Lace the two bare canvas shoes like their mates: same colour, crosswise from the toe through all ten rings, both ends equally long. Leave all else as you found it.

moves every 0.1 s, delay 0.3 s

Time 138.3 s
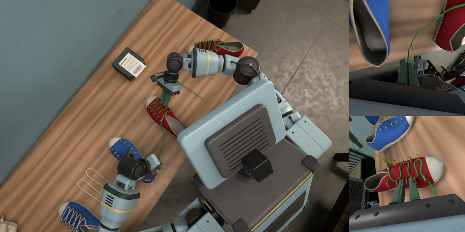C579 R492777318479570431436543563012e579739345 L490767245543590497574467558002e446725170

R504502515514494498500 L514528507
R503506513515493498500 L511523501500501500500
R504507512516492498500 L508517499
R504507512516493498500 L505511499500500500514
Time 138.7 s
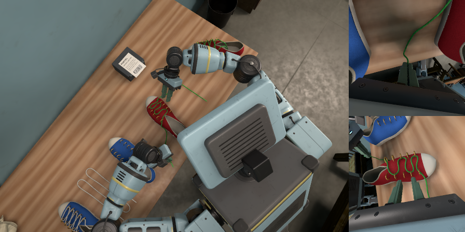C579 R494774324483576437433538564024e579735346 L499780252542590487578471555002e442729188

R504507512516493498500 L502505499
R504508513516492498500e495486496 L500500500
R503508513516493498500 L499492500
R503507512516493499500 L497482501
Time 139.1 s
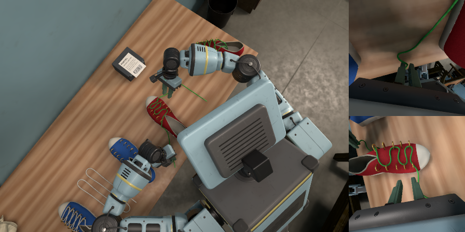C579 R496777330492590458427524564024e576730344 L503788252542590487579471554015e442732191

R504507512515493498500 L494468502
R504506512515493498500 L492458505501501500500e501480500
R503506510513494499500 L489464513505506500500e500482502
R502505508510495499500 L487475520510510499496
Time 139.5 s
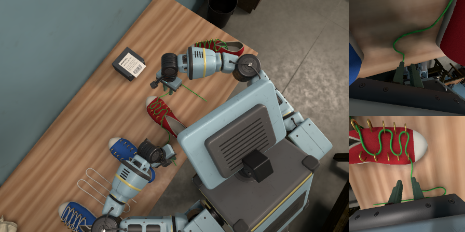C579 R498780336498598480420511559024e575725343 L502782252542590487579471554016e442731191

R501503506507497499500 L486489524512512499500
R501502503504498499500 L487499525512513500500
R500501502502499500500 L488503525512514500500
R500500501 L488503525513514500500
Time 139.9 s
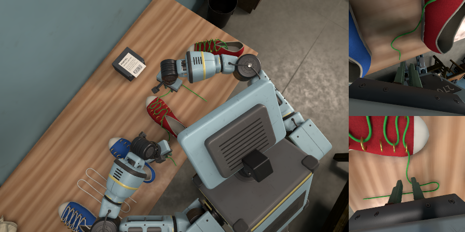C579 R499783340502600498415503553024e574723342 L496768258542591492584465542012e443724191

L488504525513513500500
L488504525513513500500
L488503525513513500500e500504507
L487503525513513500500e501502509
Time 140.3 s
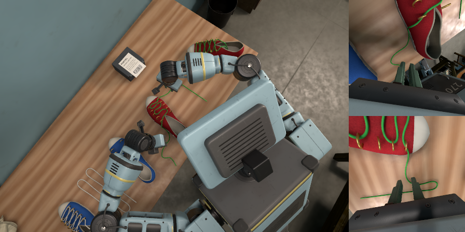C579 R499783341502600500415501552024e574722342 L492769268541591499589460519012e443727196

L487503525513513500500
L488503525513513499500
L488503524513513500500
L488503524513513500500
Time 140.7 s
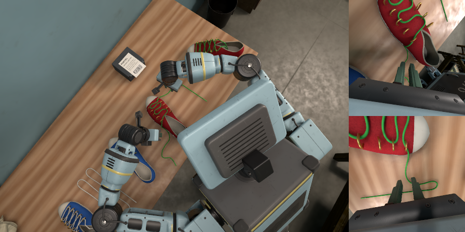C579 R499783341502600500415501552024e574722342 L486771279543590508590458493012e443729200

L488503525513513500500
L488503525513513500500
L487503525513513500500
L488503524512513500500
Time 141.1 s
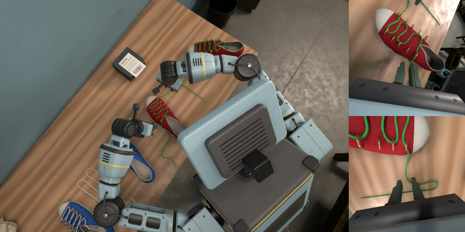C579 R499783341502600500415501552024e574722342 L480772292547586517585461463012e443733205

L490502520511511500500
L492502517509509500500e503504511
L494502512506506500500e502501509
L497501507504503500500
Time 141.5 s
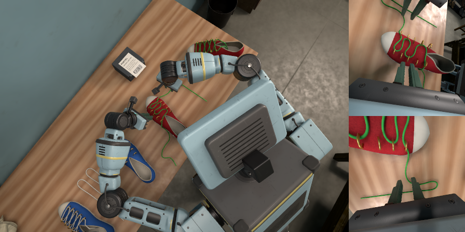C579 R499783341502600500415501552024e574722342 L475773303552582523575470441012e445737212

L498499503502501500500
hold
L500500500
hold
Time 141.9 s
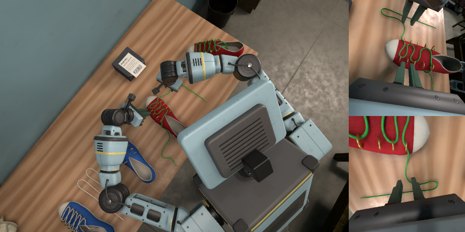C579 R499783341502600500415501552024e574722342 L473774307554580526569475432012e446739216

R500501500500500500492 L500501500
R500505500 L502503500
R501511500500499500500 L505506501
R501516500500498500500 L506508502
R501518500500498500500 L506509503
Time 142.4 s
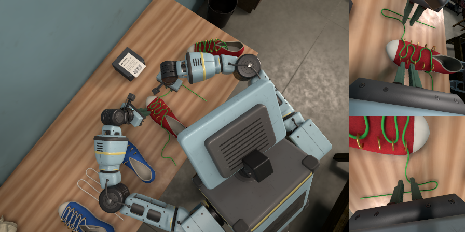C579 R499783341502600500415501552016e574722342 L473774307554580526569475432012e446739216

R501514500 L506508503
R501509499 L505506502
R500505499
hold
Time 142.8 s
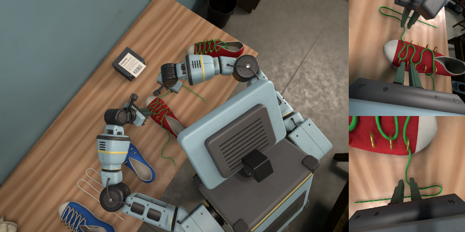C579 R499790341502600500414501550016e574726342 L475777308554580526569475432012e446740217

hold
L500500500500500500488
hold
hold
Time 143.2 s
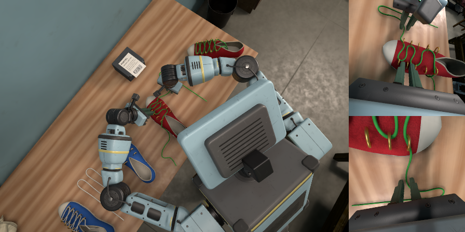C579 R499792341502600500414501550016e574727342 L476778309554580526569475432012e446741217

hold
hold
L500500500
hold
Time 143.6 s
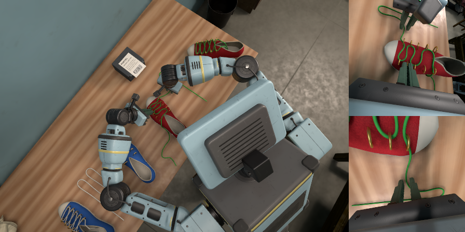C579 R499792341502600500414501550016e574727342 L476778309554580526569475432003e446741217

hold
hold
R500502500
R500504500e498497499
R500505500e498498499
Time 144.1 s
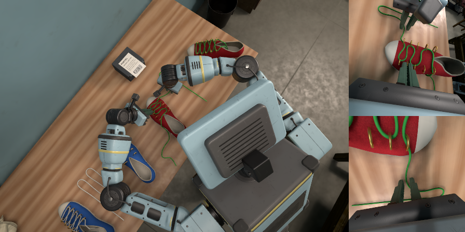C579 R499792341502600500414501550016e574727342 L476778309554580526569475432003e446741217

R500504500e500502500
R500500500
hold
hold
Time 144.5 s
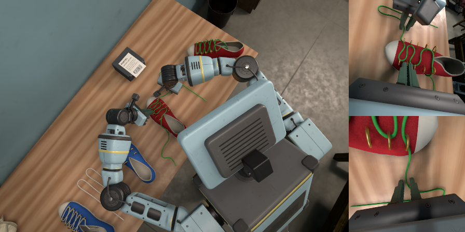C579 R499793341502600501414501550016e574726342 L476778309554580526569475432003e446741217

hold
hold
hold
hold
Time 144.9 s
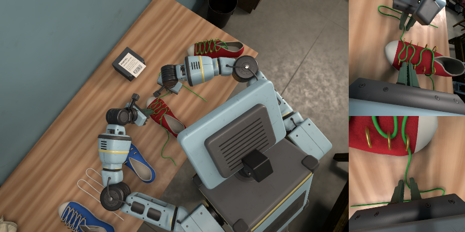C579 R499793341502600500414501550016e574727342 L476778309554580526569475432003e446741217

R501500500500499500484
hold
hold
hold
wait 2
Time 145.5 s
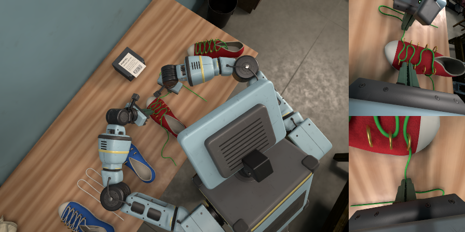C579 R500793341502600500413501550002e574727342 L476778309554580526569475432003e446741217

R500494501
R501488502
R504484508
R508484514
R510483517
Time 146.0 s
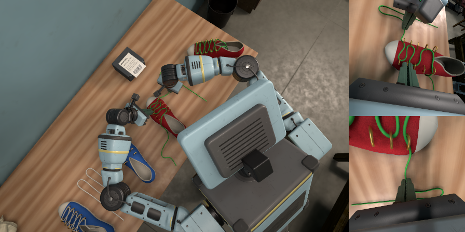C579 R500791341502600500413501550002e574726342 L476778309554580526569475432003e446741217

R510484517
R510485516e509489504 Le500501500
R509485515
R507489511
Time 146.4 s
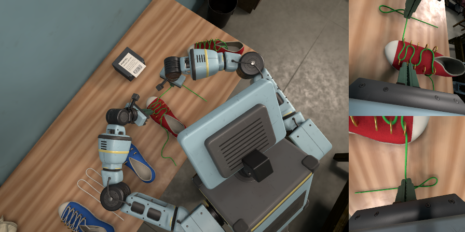C579 R503784347502600500413501550002e578723344 L476778309554580526569475432003e446741217

R504494506
R499502500
R494509495
R490516489
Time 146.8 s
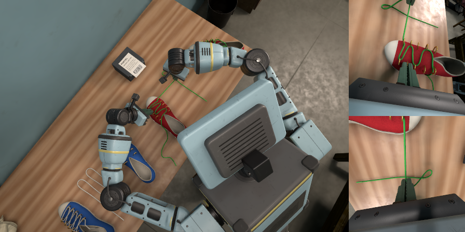C579 R507778352502600500413501550002e581719346 L476778309554580526569475432003e446742217

R487520486
R486522486
R488519488 L500500500500500500510
R491514491 L500500500500500500509
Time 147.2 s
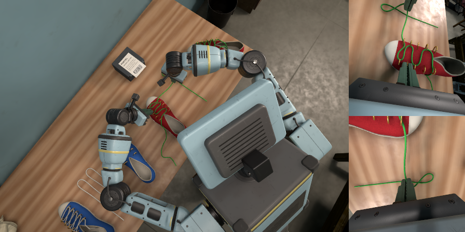C579 R504783349502600500413502550002e579721345 L476778309554580526569475432003e446742217

R494508494500500500514 L499499500
R498504497 L496494498
R500500499 L493490496500500499514
R500491500 L491489494497496497500
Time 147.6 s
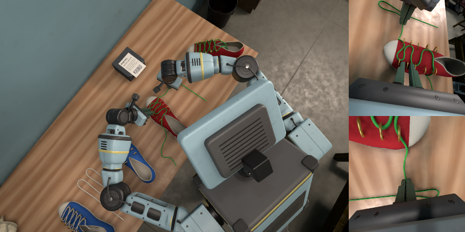C579 R499791345502600500413502549002e574726342 L476778309554580526569475433012e446742217

R500483500500501500500e503489500 L491490492494491494500
R505478499500506500500e505483502 L493493492493489493500
R509477497500511500514 L495497492492488492500
R513485496500515500500 L496498493492488491500
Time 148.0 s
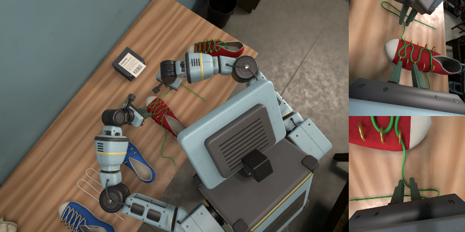C579 R498788344502600500413502550016e573726342 L473774307556579526571471437026e446740216

R516496495500517500500 L495499493492488491500
R516500496500518500500 L495499494492488492500
R516500496500519499500 L496499494492488493500
R516500495500519499500 L497499494494490494500
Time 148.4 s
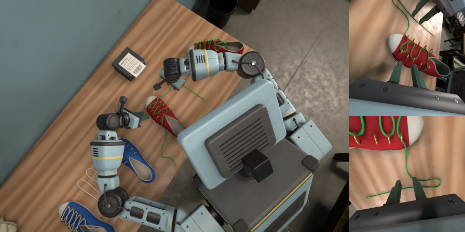C579 R503781343502600500424501565030e577720343 L471773303560575528577455455026e445740212

R516500495500518500500e514494506 L498499495495492494500
R516500495500518500500e514492505 L498499497496495496500e499497496
R516500495500519500500 L499500499498497498500
R516500495500519500500 L500499500
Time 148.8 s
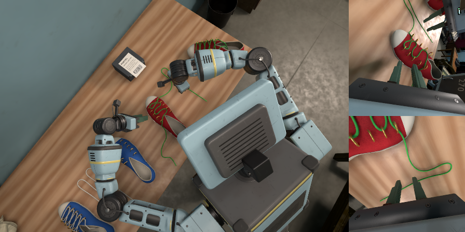C579 R510781341502600501445501584030e584718347 L469772301563571530577443473026e444741208

R516501495500518499500 L500501499
R516500495500518499500 L499500500500500500500
R516500495499519500500
R516500495499519500500e513493503
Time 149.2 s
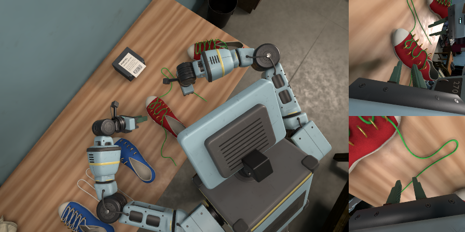C579 R518782338502600501472500596030e590716350 L469772300564570531577440478026e444740207

R516500496500518499500
R516499495500518500500
R516500495500518500500
R516500496500518499500
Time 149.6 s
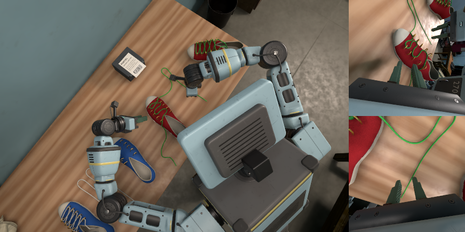C579 R524782336502600500497500600030e596714351 L468772300564570531577439478026e444740207

R516500495500519499500
R516500495500519500500
R515500495500517500500e512493501
R513500496500515500500
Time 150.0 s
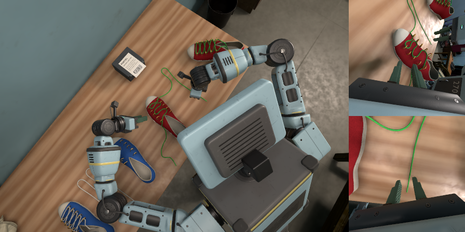C579 R532782334502600500528499596030e602712353 L469772300564570531577439478026e444740207

R510500497500513500500
R508501498500509499500
R505500498500505500500
R502500499500502500500
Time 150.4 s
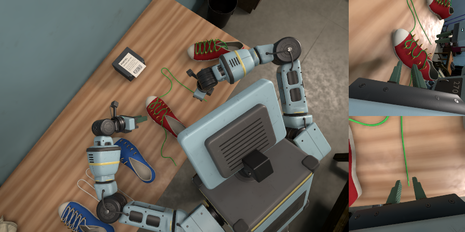C579 R538782332502600500551499586030e607710353 L468772300564570531577440478026e444740207

hold
R500500500
hold
R500501500500500500494
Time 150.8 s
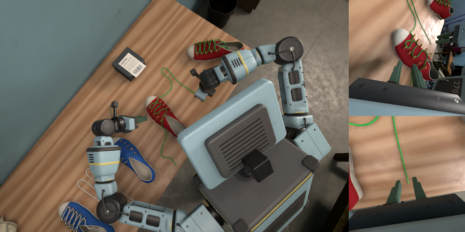C579 R540782331502600500557499582030e609710354 L469772300564570531577439478026e444740207

R499506500
R499512500
R498518501
R497521501500499500500
R498517500
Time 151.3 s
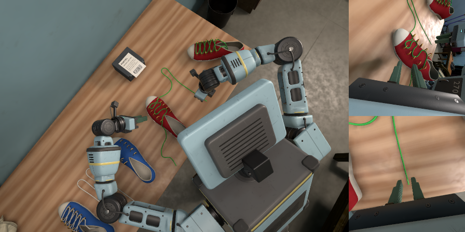C579 R540784331502600500557499582024e609710354 L469772300564570531577440478026e444740207

R499510500
R500505500
hold
hold
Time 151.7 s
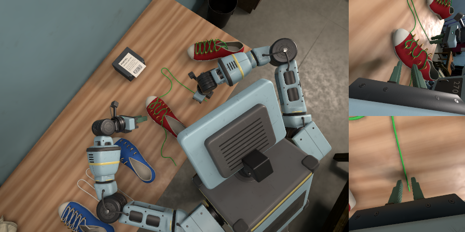C579 R539791331502600500556499583024e607715354 L468772300564570531577439478026e444740207

hold
R500500501
R500502501
R500504500
R500505500
R500505500
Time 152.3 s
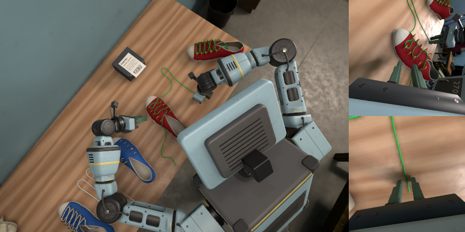C579 R539792332502600500557499582024e607715355 L468772300564570531577440478026e444740207

R500500500
hold
hold
hold
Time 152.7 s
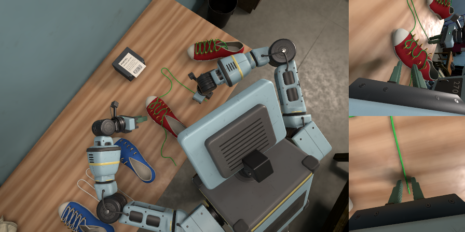C579 R539793332502600500557499582024e606716355 L469772300564570531577440478026e444740207

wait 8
R500500500500500500476
hold
hold
hold
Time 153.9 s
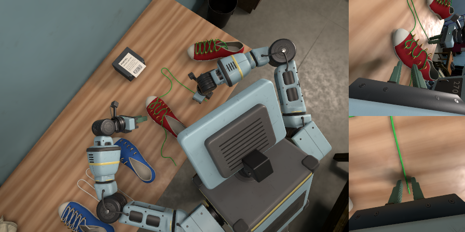C579 R539793332502600500557499582023e606716355 L468772300564570531577439478026e444740207

hold
hold
R499492500
R496484498 L501501500
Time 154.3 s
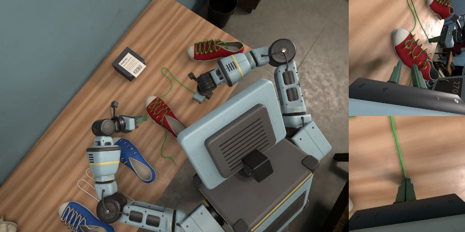C579 R539793332502600500557499582001e606716355 L468772300564570531577439478026e444740207

R483480491499501501500
R469480483499503503500 L501502501
R461481479499503503500e466490488 L501502501
R458482480499504504500 L502503501
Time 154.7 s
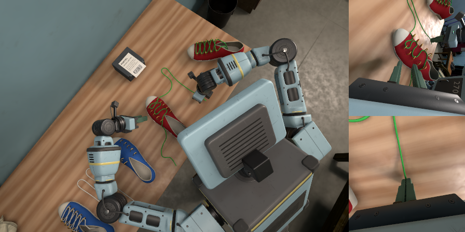C579 R537789331502600500557499582001e606715354 L469772300564570531577440478026e444740207

R455484492499505505500 L503503501
R454488506498507507500 L504504501
R456492520498508508500 L504504502
R458496528498508508500e484508494 L504503502
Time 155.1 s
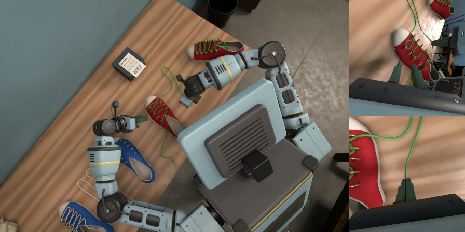C579 R520780323496600499561503579001e593711350 L469773300564570531577440478026e444740207

R458496529498508509500e484507493 L503502502
R457495524498508509500e481509491 L503503501
R455493508498507507500e474509485 L503502501
R455490491499506506500e469503479 L502502501
